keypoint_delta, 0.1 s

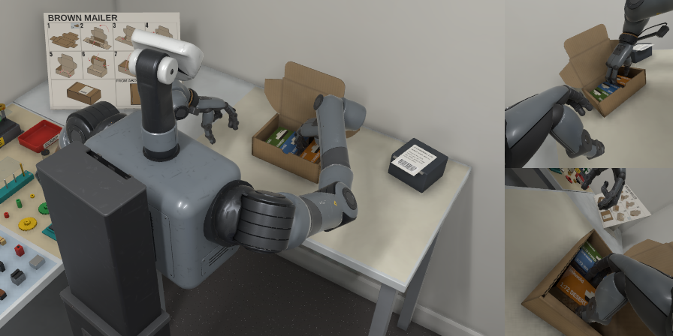R 205 1187 1394, 12 97 19, -83 0 55, 51, tips 17 13 124, 27 80 125, 6 80 125, -13 42 57. L -58 1116 1385, 27 96 -9, -71 13 -69, 62, tips 17 -8 124, 27 -86 125, 6 -86 125, -13 -40 67. Base. Camera 2035, 2 67 74, 100 -2 0

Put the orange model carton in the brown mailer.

R500500500505500497496500503t500497500i500503500m500502500r500499503 L500500500497501497503499503t500500500i500500500m500500500r500500500
